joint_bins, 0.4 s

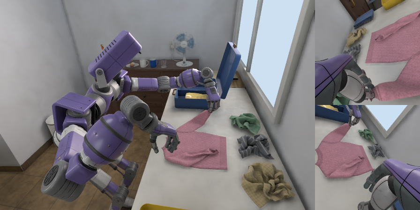R joints 106 68 -40 113 96 -93 4, 461 -261 223, -7 -5 -100, 76 64 -9, 31, tips 15 24 125, 21 70 125, 4 70 125, -12 70 121. L joints 104 34 -39 54 80 -89 -52, 655 252 90, -1 3 -100, -46 89 3, 0, tips 16 -38 125, 22 -52 126, 3 -48 126, -13 -47 121. Torso joints 332. Base. Camera 589 -750 690, -23 84 -49, 97 22 -7

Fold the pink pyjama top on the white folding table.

128 128 128 128 128 128 128 83 128 128 128 128 128 128 128 128 128 128 128 128 141 111 123 132 124 117 141 0 128 128 128 128 128 128 128 128 128 128 128 128 128 128 128 128
